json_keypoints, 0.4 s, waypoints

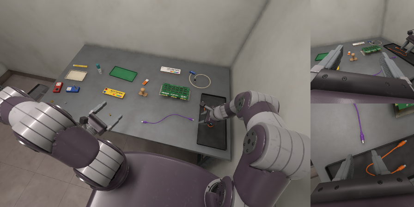R 488 -154 94, 21 30 -93, 97 -14 18, 46. L 318 314 278, 92 -38 -7, -39 -90 -19, 94. Base. Camera 8 18 920, 53 13 -84, 25 -97 0
{"right": {"points": [462.8, -190.5, 205.7, 455.6, -149.6, 88.3, 520.4, -158.7, 100.0]}, "left": {"points": [207.4, 359.5, 286.8, 296.0, 262.5, 267.5, 340.1, 365.3, 289.2]}, "base": [0.0, 0.0, 0.000]}

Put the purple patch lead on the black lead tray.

{"right": {"points": [527.7, -50.8, 193.4, 490.1, 3.0, 87.5, 556.2, 10.2, 88.7]}, "left": {"points": [208.1, 360.1, 286.4, 296.7, 263.0, 267.2, 340.8, 365.9, 288.8]}}
